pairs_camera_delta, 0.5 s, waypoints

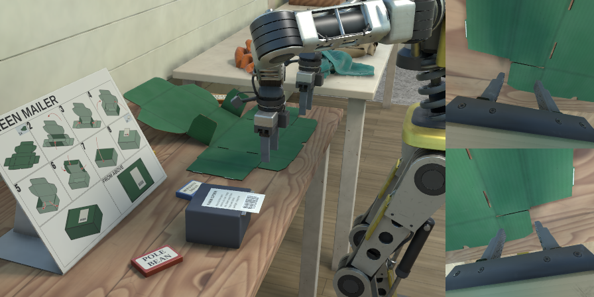R 256 -124 1701, -4 94 34, 39 -30 87, 60. L 120 7 1401, 2 89 46, 38 -43 82, 60. Base. Camera 612, 0 -92 -40

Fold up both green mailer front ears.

R: position x=+0 y=+24 z=+11 rotation rx=-2.6 ry=-0.7 rz=+0.6 | L: position x=+2 y=+24 z=+10 rotation rx=+2.6 ry=+0.3 rz=-0.7 | base forward=+0 left=+0 turn_left=+0.0
